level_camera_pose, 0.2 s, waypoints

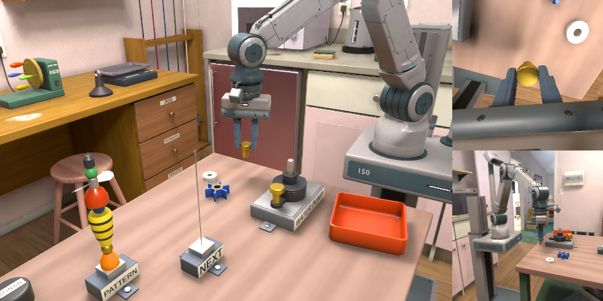R 39 348 810, -1 100 0, -98 -1 22, 28. Base. Camera 1395, -1 41 91, 100 3 0
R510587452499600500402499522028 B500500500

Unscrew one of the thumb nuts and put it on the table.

R506590456499600500408499538000
